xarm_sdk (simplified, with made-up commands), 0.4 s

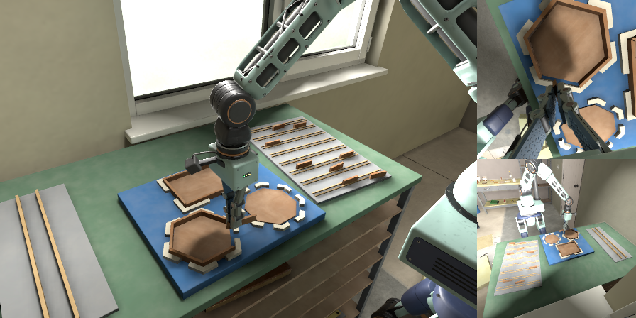R 410 270 94, -1 -5 -100, 99 -12 -1, 5. Base. Camera -1 645 620, 61 -57 -55, -66 -75 4
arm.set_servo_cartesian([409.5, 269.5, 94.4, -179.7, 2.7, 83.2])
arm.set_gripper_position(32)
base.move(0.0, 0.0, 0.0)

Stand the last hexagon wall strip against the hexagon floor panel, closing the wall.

arm.set_servo_cartesian([419.9, 262.3, 93.2, -179.6, 4.9, 39.6])
arm.set_gripper_position(0)
base.move(0.0, 0.1, 0.0)
